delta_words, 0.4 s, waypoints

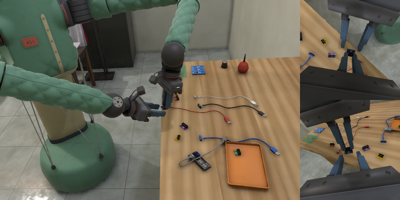R -15 639 763, 77 50 40, 46 0 -89, 40. L 15 623 780, -16 98 -8, -46 0 89, 14. Camera 711, -5 61 79, 100 8 0

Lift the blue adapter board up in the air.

R right 13 down 2 away 7 tipaway 1 L near 1 close 14
